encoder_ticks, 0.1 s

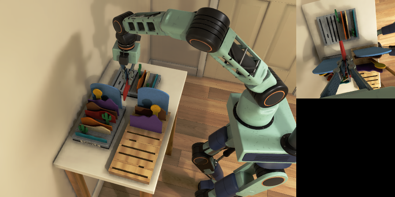R joints -18 41 -54 95 37 63 54, 518 -170 978, 1 0 -100, -98 19 -1, 5. Torso joints 355. Base. Camera 414 662 1823, 1 -65 -76, -100 -3 0
1842,2509,1433,3132,2466,2762,2664,5,355,0,0,2048

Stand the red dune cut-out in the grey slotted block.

1923,2533,1438,3088,2477,2775,2640,0,355,0,0,2048
